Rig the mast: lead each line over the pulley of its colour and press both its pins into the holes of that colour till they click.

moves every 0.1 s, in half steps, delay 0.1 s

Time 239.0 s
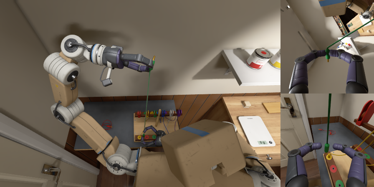C556 R498717318409530528530500595025t500479630i500521630e618698315 L504575319597509478504586551004t500512628i500491629e424625312

Ri500495500
Rt500503500i500495500
Ri500495500 Lt500484489i500526479
Rt500503500i500495500
Rt500503500i500495500
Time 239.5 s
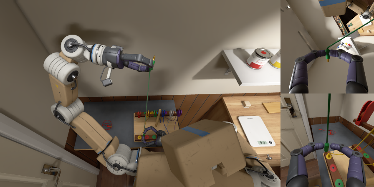C556 R498717318409530529530500595013t500484630i500513630e618698315 L504575319597509478504586551004t500512628i500491629e424625312

Rt500504500i500495500
Rt500502498i500495497
Rt500509493i500484489
Rt500516487i500476480
Rt500517487i500474479
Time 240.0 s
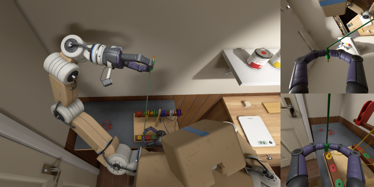C556 R498717318409530528530500595006t500487629i500510629e618698315 L504575319597509478504586551004t500512628i500491629e424625312

Rt500518488i500474481
Rt500517489
hold
hold
hold
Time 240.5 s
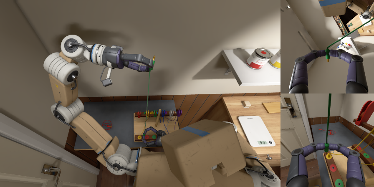C556 R498717318409530528530500595005t500488629i500509629e618698315 L504575319597509478504586551004t500512628i500491629e424625312

hold
L503500497
L508516501500492500500
R503500497 L513534505500482500500
R516506502502502501500 L523550511500472500500
R532512506502506501500 L531560519499466502500
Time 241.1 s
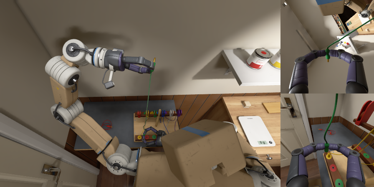C556 R498717318409530529530500595005t500488629i500509629e619699314 L506580320599508486500586551004t500512628i500491629e420631312

R547516512501508503500 L541562527499462502500
R556522516501510503500e547518478 L547560534500460500500
R556528516502512501500e546518475 L545554533500462500500
R552534516502512501500 L542548530500466500500
R542542512502508501500 L534538524500472500500
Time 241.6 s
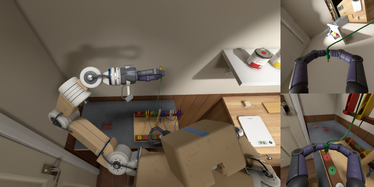C556 R511723322411528536538499593005t500488629i500509629e631704308 L516596330598509519483586548004t500512628i500491629e416636310

R531546508 L524524516500482500500
R520542504500502500500 L512512507500490500500
R508530501 L504502500
R503518499
L501496496501500503500
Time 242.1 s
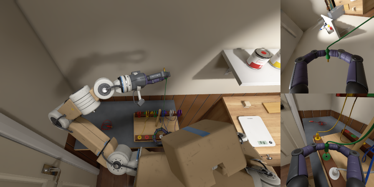C556 R516733324412528539540499591005t500488629i500509629e635709303 L520601334595508530478587545004t500512628i500491629e416636310

hold
hold
hold
hold
L502498494
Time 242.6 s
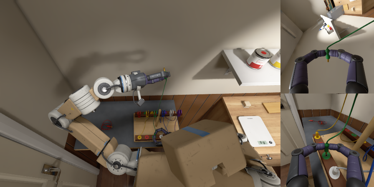C556 R516734324412528539540499591005t500488629i500509629e635709302 L520601334595509530477586545004t500512628i500491629e416635310

L504498495
L504496495
hold
hold
hold
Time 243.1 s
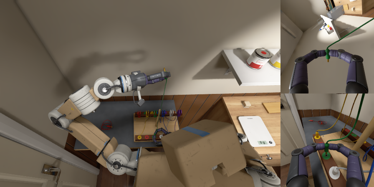C556 R516734324412528539540499591005t500488629i500509629e635709302 L520601333595509530477586545004t500512628i500491629e416635310

hold
hold
hold
hold
hold
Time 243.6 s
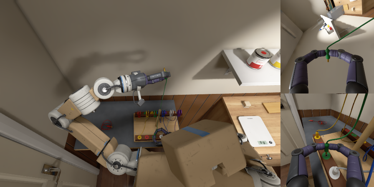C556 R516734324412528539540499591005t500488629i500509629e635709302 L520601333595509530477586545004t500512628i500491629e416635310

hold
hold
hold
hold
R501504498
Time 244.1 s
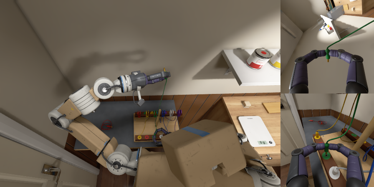C556 R516734324412528539540499591005t500488629i500509629e635709302 L520601333595509530477586545004t500512628i500491629e416635310

R501512498
R501514498e496504500
R501510498e496502500
R501508498t500518488i500473480e498502499
R501510496e500504496
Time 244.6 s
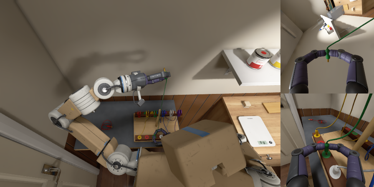C556 R516737324412528539540499591005t500488629i500509629e634710302 L520601333595509530477586545004t500512628i500491629e417635310

R504510495e500504496
R504512495e500504496
R503516497e497506497
R501518496e498508495
R501518496e498508495
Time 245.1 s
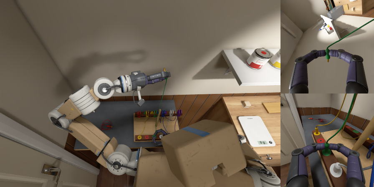C556 R516739324412528539540499591005t500488629i500510629e634711301 L520601333595509530477586545004t500512628i500491629e417635310

R503522497e496506494
R503524497
R503522497
hold
hold
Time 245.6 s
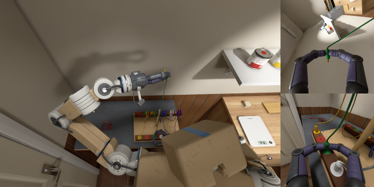C556 R516742324412528539540499591005t500489628i500510629e634712300 L520601333595509530477586545004t500512628i500491629e416635310

R503506497
R503500497
hold
R501500496
hold
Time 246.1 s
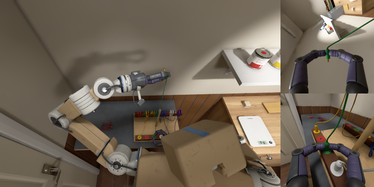C556 R516741324412528539540499591005t500489628i500510629e634712300 L520601333595509530477586545004t500512628i500491629e416635310

hold
hold
hold
hold
hold
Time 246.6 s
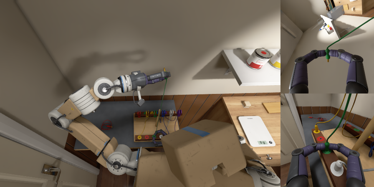C556 R516741324412528539541499591005t500489628i500510629e634712300 L520601333595509530477586545004t500512628i500491629e416635310

R501498498t500517489i500473480 L502500518
R501496498t500509494i500483489 L501502541
Rt500497501i500501498 L500502565
R501496498t500489503i500511501 L499502579
Rt500489503i500513501 L498506585
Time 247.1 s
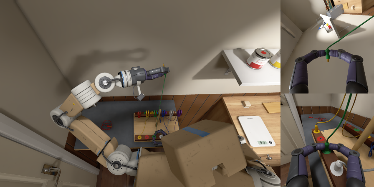C556 R517741324412528539540499591008t500486629i500511629e634712300 L520601343595509530477586545004t500512628i500491629e418637314

R503494497t500492501i500512502 L501508591
R511484494t500498499i500505501 L501512589
R521470489i500501500 L501518589
R533456483i500499500 L500524586501498498500
R538444481e542468508 L498526585
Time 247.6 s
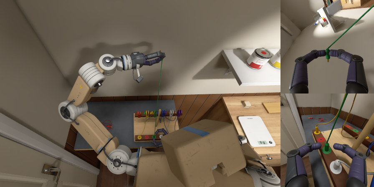C556 R519737323412528539540499591029t500477630i500523631e638710300 L519605367595509529478586545004t500512628i500491629e423640321

R540434481500494500500i500499500 L500530582
R538428481500488500500 L498536581
R529432481498486499500 L500556560497500501500e510520517
R519440480498488499500 L499578536491500501500e493534506
R508452480498490499500 L498600510475502499500
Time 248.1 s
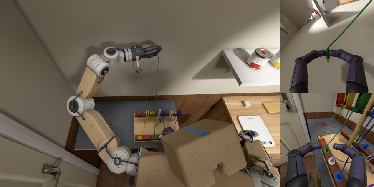C556 R528721318410529533534499594028t500477630i500522631e648696305 L519617387595510529478587544004t500512628i500491629e426644326

R500466483 L497614492459504495500
R500482489500496500500 L499622487446506489500
L499624487437504486500
L498622484431504484500
L496622483426502481500
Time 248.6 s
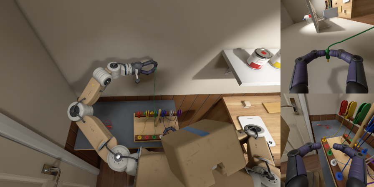C556 R528715316409529529530500595028t500477630i500522631e649692307 L518648386597512521487599503004t500512628i500491629e421662324

L495614481426500481500e486556481
L492614477424498481500
L487614473421498482500
L483612472423496482500
L480612469423494482500
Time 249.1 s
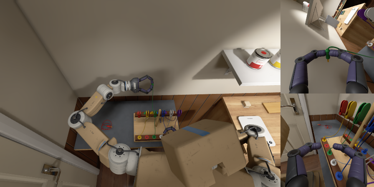C556 R528715316409529529530500595028t500477630i500522631e649692307 L515679381599507515503579439004t500512628i500491629e416677317

L479612466425494483500
L478616463424492485500t500482488i500527479
L478618463429492489500
L482616463435492491500
L487612467443492492500e503534482
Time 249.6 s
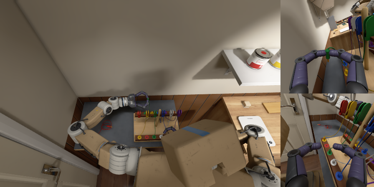C556 R528715316409529529530500595028t500477630i500522631e649691307 L509709372598505518516524404004t500511628i500491629e414688307

L493598474465494497500
L497586481483496500500
L500562489
L500542494
L501520498
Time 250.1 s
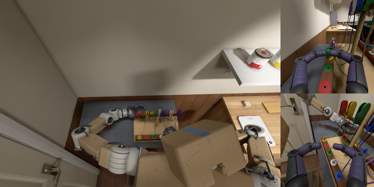C556 R528715316409529529530500595028t500477630i500522631e649692307 L507732368598507520520501402004t500511628i500491629e417695306

hold
hold
L503496497
hold
hold
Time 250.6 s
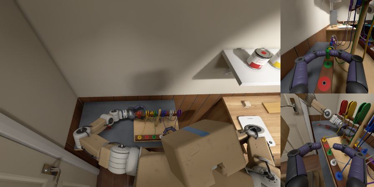C556 R528715316409529529530500595028t500477630i500522631e649692307 L507734368598507521521501402004t500511628i500491629e417696306

hold
L501502498
L500508500
L501510498
L503510499
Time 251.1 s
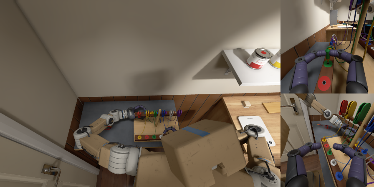C556 R528715316409529529530500595028t500477630i500522631e649692307 L507735368598507520520501402004t500511628i500491629e418697306

L501510498
L501508498
L501508496
L501510496
L501514498
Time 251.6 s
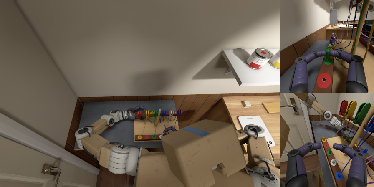C556 R528715316409529529530500595028t500477630i500522631e649692307 L507738368598506520520501402004t500511628i500491629e419698307

L501518498
L501516498
L500520496
L500522496
L501522496
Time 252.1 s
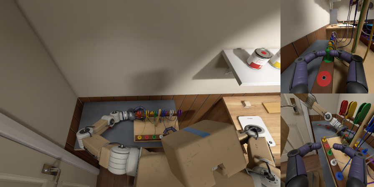C556 R528715315409529529530500595028t500477630i500522631e649691307 L507740368598506520520502402004t500511628i500491629e420700307

L501514498
hold
L501508498
L501502498
L501500496
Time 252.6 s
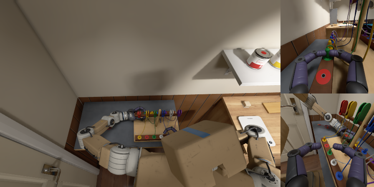C556 R528715316409529529530500595028t500477630i500522631e649691307 L507741368598507520520502402004t500511628i500491629e420700307

hold
hold
L503498497t500486491i500522485
L503494497t500495498i500509496
Lt500501500i500499500
Lt500503500i500497500
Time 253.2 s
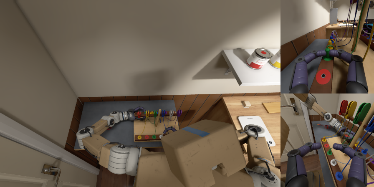C556 R528715316409529529530500595028t500477630i500522631e649692307 L507740368598507521521501402005t500512629i500490630e420699307

Lt500505500i500496500
L503492497t500511501i500489500
L495478496t500509501i500488500
L483460495t500504500i500493500
L465444495503500503500
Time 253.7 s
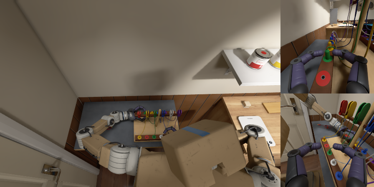C556 R528715316409529529530500595028t500477630i500522631e649692307 L505737368598507521521501402029t500523630i500478630e418697306

L453436494512502509500t500499500
L441444498529504524500
L433458501547508538500
L428478502558510549500
L431492501559512551500
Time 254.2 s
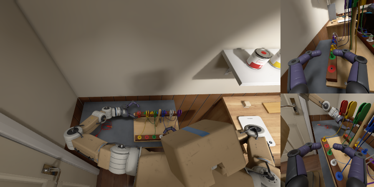C556 R528715316409529529530500595028t500477630i500522631e649692307 L491726368595522521514529405028t500522630i500478630e408680301

L434498498559516553500
L438500495556520554500
L438502493554526554500
L441502492554530554500
L444502489552534553500
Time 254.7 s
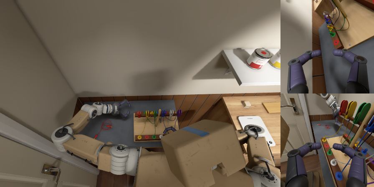C556 R528715316409529529530500595028t500477630i500522631e649692307 L474727368581553525476570433028t500522630i500478630e404669296

L445502487550538552500
L445502487548542553500
L446504485544546552500
L446504485540550552500
L445504487536552551500
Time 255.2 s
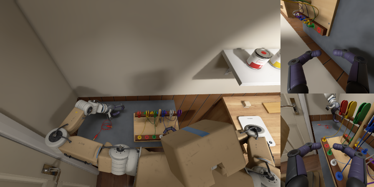C556 R528715316409529529530500595028t500477630i500522631e649692307 L458730365561575527427566483028t500522630i500478630e403664292

L445504487531554551500
L443506486527558552500
L441506485521560551500
L439510487516562552500
L439516487506562550500
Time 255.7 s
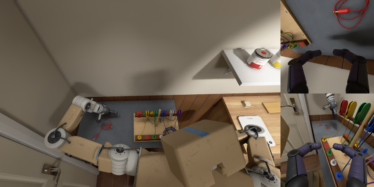C556 R528715316409529529530500595028t500477630i500522631e649692307 L442732361536591522411526538028t500522630i500478630e403664294

L441524487498558549500e515508545
L455530489491548539500e518498548
L468532494489536532500e518490548
Re499498502 L479532494489524522500e517490539
L489532496493512512500e511498528
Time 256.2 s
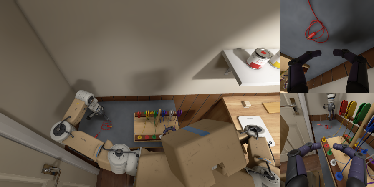C556 R528715316409530529530500595028t500477630i500522631e649691307 L429740359510599508431501573028t500522630i500478630e407664304

L497524497498502506500e506504513
hold
hold
L501496498500500500500
hold
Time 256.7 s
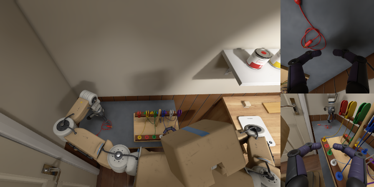C556 R528715316409529529530500595028t500477630i500522631e649691307 L428744359507600506433500574028t500522630i500478630e408664305

hold
L503512499
L501528498
L500536500
L500536500t500496500i500504500
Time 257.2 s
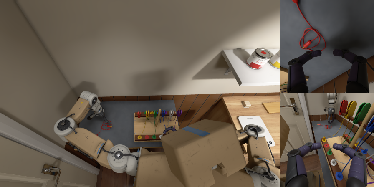C556 R528715316409529529530500595028t500477630i500522631e649691307 L427749359507600506433500574028t500522630i500478630e408665306

L500534500
L500530500t500496500i500504500
L501516498t500497500i500504500
Li500504500
Lt500498501i500504501
